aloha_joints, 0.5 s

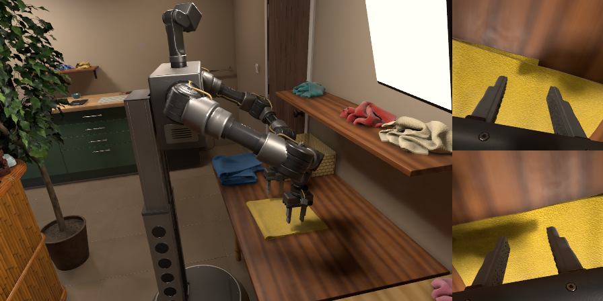R joints 63 24 -96 83 -73 -18 49, 464 -193 63, -9 -1 -100, -98 -15 9, 49. L joints 64 4 -101 77 -72 -17 81, 430 35 63, -9 -1 -100, 98 15 -9, 52. Torso joints 908. Base. Camera 150 -1174 822, 5 92 -40, 100 -8 -6
[1.118, 0.066, -1.765, 1.343, -1.261, -0.299, 1.411, 0.47, 1.106, 0.415, -1.680, 1.440, -1.270, -0.312, 0.848, 0.44, 0.908, 0.000, 0.000, 0.000]

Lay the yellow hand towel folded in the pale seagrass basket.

[1.173, 0.084, -1.727, 1.447, -1.337, -0.278, 1.500, 0.47, 1.162, 0.440, -1.653, 1.543, -1.349, -0.289, 0.933, 0.44, 0.872, 0.000, 0.000, 0.000]
